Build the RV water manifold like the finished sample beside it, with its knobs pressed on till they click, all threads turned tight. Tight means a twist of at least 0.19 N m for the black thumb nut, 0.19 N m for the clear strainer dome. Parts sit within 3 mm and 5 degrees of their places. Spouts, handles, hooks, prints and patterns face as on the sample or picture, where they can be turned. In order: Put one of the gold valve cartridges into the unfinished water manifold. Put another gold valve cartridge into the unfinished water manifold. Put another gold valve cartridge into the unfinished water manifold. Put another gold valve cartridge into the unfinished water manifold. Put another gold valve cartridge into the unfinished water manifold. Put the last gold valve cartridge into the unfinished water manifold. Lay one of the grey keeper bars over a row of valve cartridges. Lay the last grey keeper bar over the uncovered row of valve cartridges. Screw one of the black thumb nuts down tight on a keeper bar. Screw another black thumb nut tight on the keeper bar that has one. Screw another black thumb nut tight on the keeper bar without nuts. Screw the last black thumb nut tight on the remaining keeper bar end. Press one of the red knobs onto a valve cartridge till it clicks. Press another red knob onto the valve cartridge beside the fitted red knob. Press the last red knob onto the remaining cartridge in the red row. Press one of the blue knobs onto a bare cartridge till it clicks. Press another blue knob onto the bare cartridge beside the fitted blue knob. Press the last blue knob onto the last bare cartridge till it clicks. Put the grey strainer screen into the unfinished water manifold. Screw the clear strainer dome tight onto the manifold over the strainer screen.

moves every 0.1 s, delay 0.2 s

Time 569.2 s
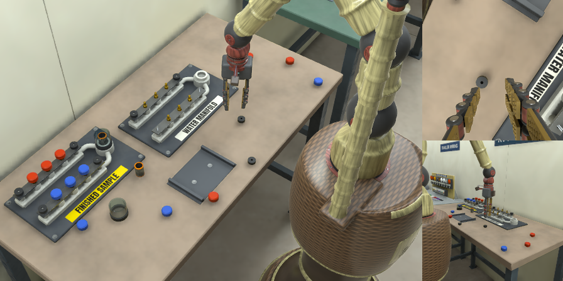C550 R517838569499600500400499504040e566684529

hold
hold
hold
hold
hold
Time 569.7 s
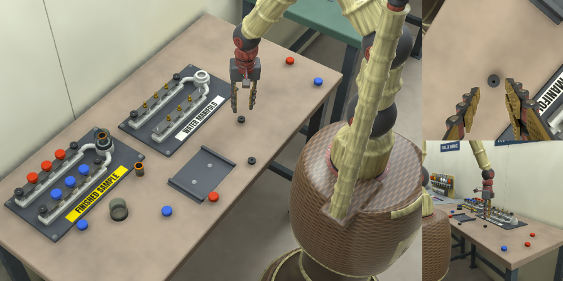C550 R522840570499600501400499496040e568684529

hold
R501499500
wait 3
R501504499
R500510499
R500517499
R499521500
R500521500
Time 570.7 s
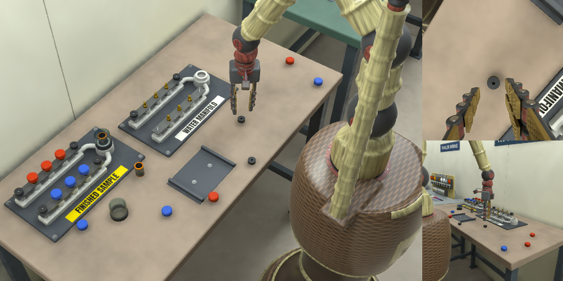C550 R522842569500600500400500496040e566686530

R501518500500499500460
R502514499
R501509500
R501504500
hold
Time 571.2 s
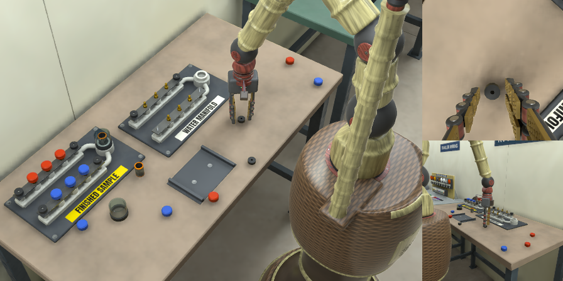C550 R521853569500600500400500495040e560692535

hold
hold
hold
hold
R501491500
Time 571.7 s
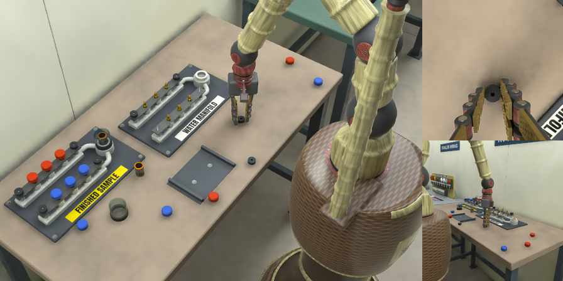C550 R521854569500600500400500495024e559692536

R500482501500498500500
R495476504500492500500
R491476507500486500500
R487479510499483500500
R485483511499482500500
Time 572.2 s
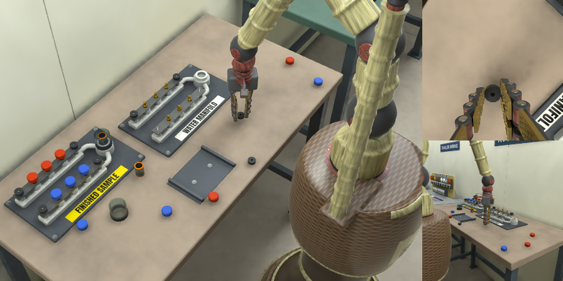C550 R520849570500600501400500490024e562689534

R485487511500481500500
R486488510500481501500
R487488509500481501500
R486489510500481501500
R486491510500481500500
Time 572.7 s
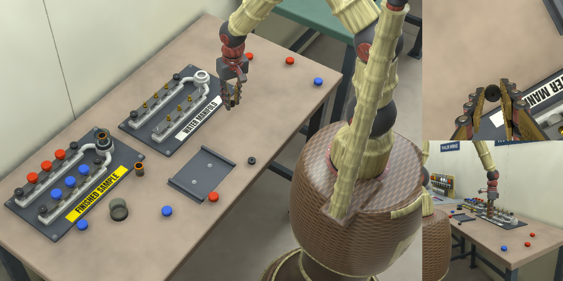C550 R512841575500600500409500458024e561688533

R485491510501481500500
R486491510501481500500
R487492510500481501500
R487493510500481501500
R486493510500481500500
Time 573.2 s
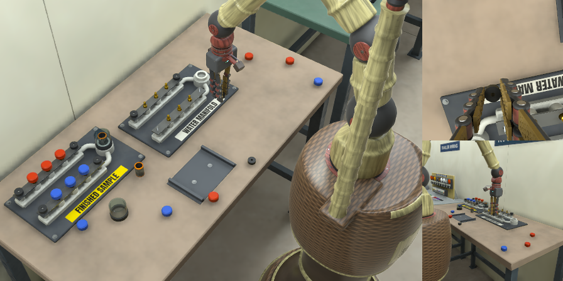C550 R504836581500600500429500429024e558689535

R486493510500481500500
R486494510500481500500
R486496510500481501500
R485496510500481501500
R486497510500482501500
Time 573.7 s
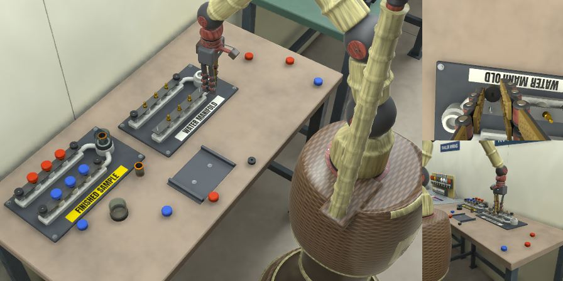C550 R496834586500600500458500409024e555691537

R487498510501482500500
R489502508501484500500
R492505506500488501500
R496504503500494501500
hold
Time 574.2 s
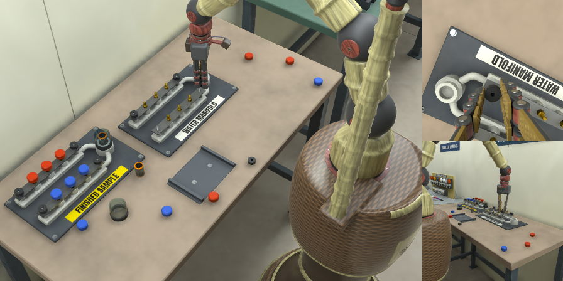C550 R488834591500600500490500400024e550694540

Re494501505
R502498499500500500500
hold
hold
R501502501
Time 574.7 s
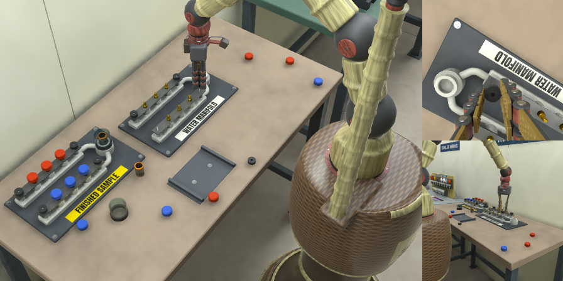C550 R487835592500600500496500400024e549695542

R501506500500501500500
R501508500500507500500
R500508500500515500500
R501508500500519500500
R502507500500518500500
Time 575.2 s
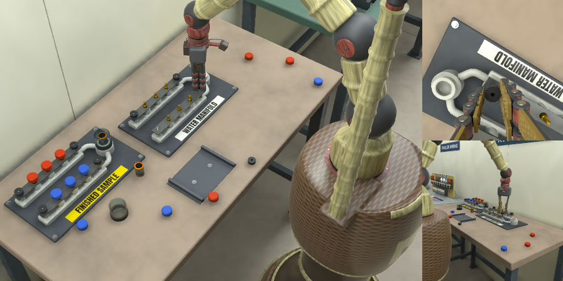C550 R487838592500600500492500400024e547697543

R501504500500511501500
hold
hold
R501502500500522500500
R501502500500544500500
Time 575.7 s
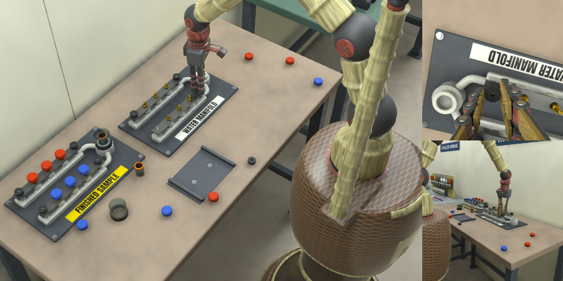C550 R487840592500600500468500405024e546698543

R501503500500553500500
R501503500500554500500
R501503500500554500500
R501503500500554500500
R501503500500554500500
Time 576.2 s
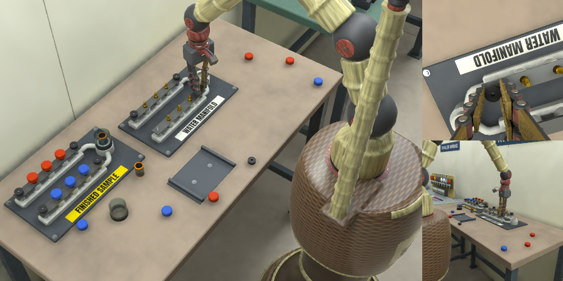C550 R487840592500600500415500447024e546698544

R501503500500555500500
R501503500500555500500
R501503500500554500500
R501503500500554500500
R501503500500554500500
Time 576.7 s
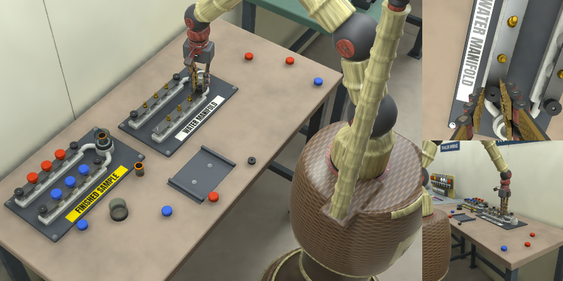C550 R487840592500600500409500542024e546698544

R501503500500554500500
R501503500500555500500
R501503500500555500500
R501503501500552500510
R501503501500540500500
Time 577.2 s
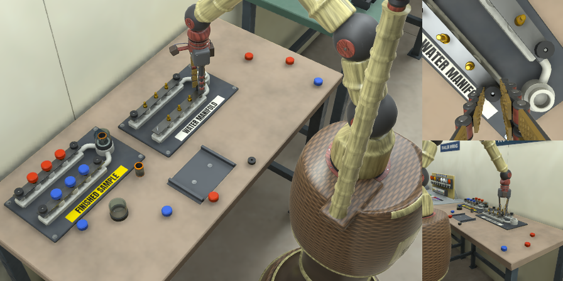C550 R487840592500600500485500599024e546698543

R501503501500526500500
R501502501500513500500
hold
hold
R503497498
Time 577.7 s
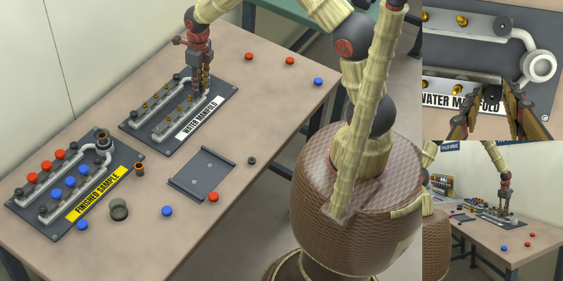C550 R486842592500600500545500589034e546699544

hold
hold
hold
R501498500500478500500
R502498500500455500500
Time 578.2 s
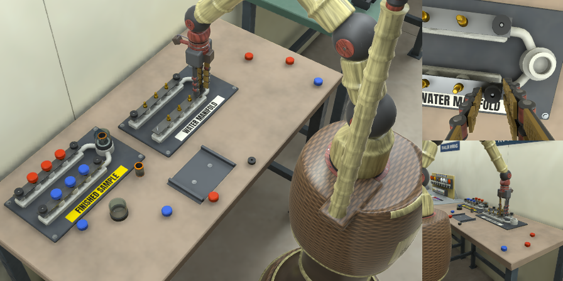C550 R487841592500600500546500589034e546698543

R502498500500445500500
R502498500500444500500
R501498500500444500500
R501498500500444500500
R501499500500444500500
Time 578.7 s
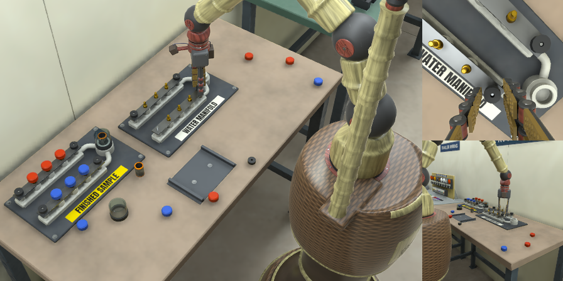C550 R487841592500600500476500597034e547698543

R502499500499444500500
R502498500499444500500
R501498500500445501500
R501498500500445501500
R502498500500444500500
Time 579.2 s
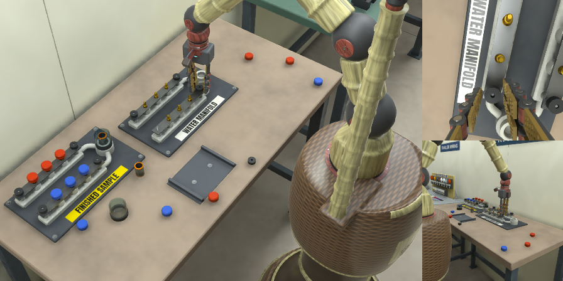C550 R487841592500600500404500530034e546698543

R502498500500444500500
R501498500500444500500
R501498500500444500500
R501498500500444500500
R502498500500445500500
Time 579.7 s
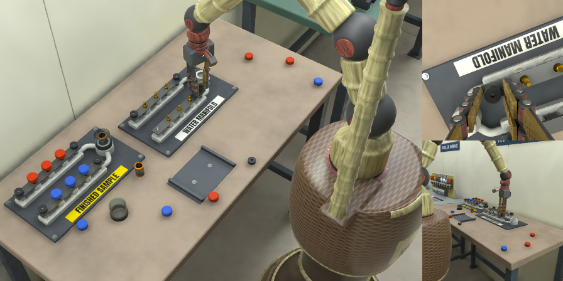C550 R487841592500600500424500434034e547698543

R502498500500445501500
R502498500500444501500
R501498500500444500500
R501498500500444500500
R501499500500444500500
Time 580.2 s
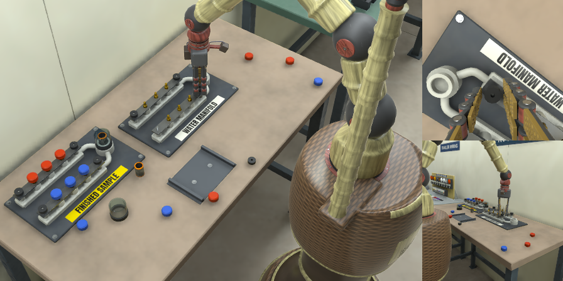C550 R487841592500600500516500401034e547698543

R502499500500444500500
R501498500500444500500
R501497500500445501500
R501498500500445501500
R502498500500444500500
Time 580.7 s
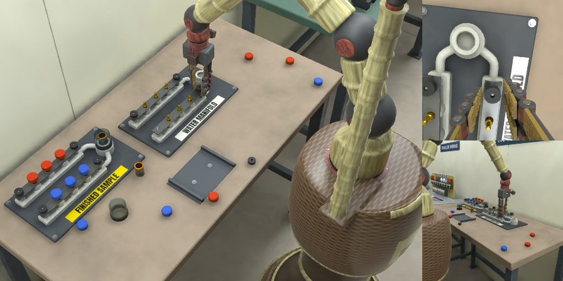C550 R487841592500600500593500462034e547698543

R502498500500446500466
R501498500500459500500
R501498500500474500500
R501498500500488500500
R502498500500496501500
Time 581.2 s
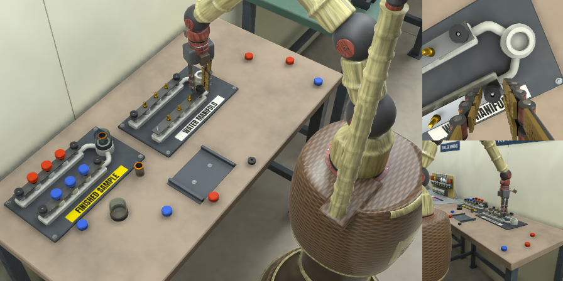C550 R487841592500600500586500552034e547698543

Re494500505
hold
hold
hold
R502499500500523500500
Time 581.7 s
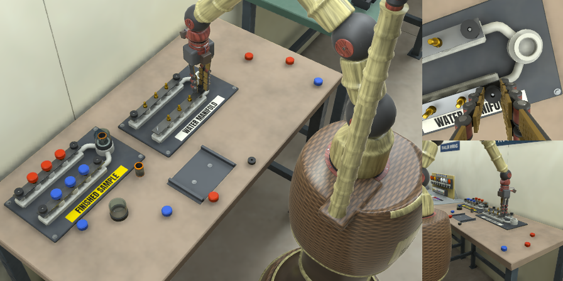C550 R487840592499600500579500561024e547698543

R502499500500545500500
R502499500500555500500
R502499500499556499500
R502499500499556500500
R502499500500556500500
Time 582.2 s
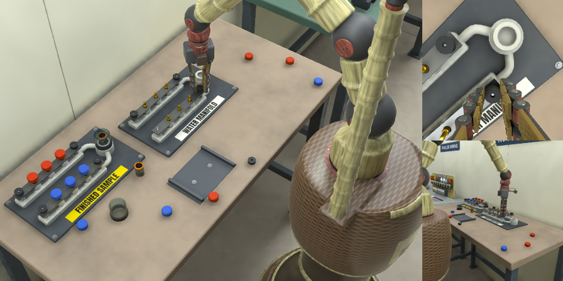C550 R487840592499600500599501514023e547698543

R501499500500556499500
R501499500500556500500
R501499500500556500500
R501499500499556500500
R501499500500556500500
